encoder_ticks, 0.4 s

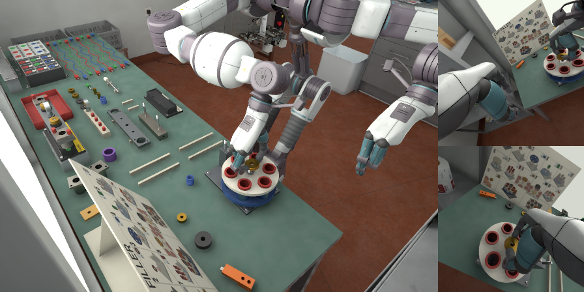R joints 105 -6 -90 94 54 -91 100, 560 359 109, -18 9 -98, 98 2 -18, 19, tips 26 31 133, 25 84 135, 9 56 78. L joints 116 120 -86 129 82 -59 17, 416 598 226, 0 0 -100, -100 -9 0, 28, tips 21 -24 153, 22 -92 155, 9 -54 92. Torso joints 468. Base. Camera 1019 753 710, -48 -57 -67, -78 62 3
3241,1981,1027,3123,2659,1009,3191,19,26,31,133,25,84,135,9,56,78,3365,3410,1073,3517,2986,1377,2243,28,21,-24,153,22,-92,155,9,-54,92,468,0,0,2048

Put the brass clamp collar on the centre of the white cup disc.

3243,1983,1018,3120,2659,1019,3193,4,25,37,131,26,78,133,9,56,78,3365,3410,1073,3516,2987,1377,2242,28,22,-24,153,22,-91,155,9,-55,92,468,0,0,2048
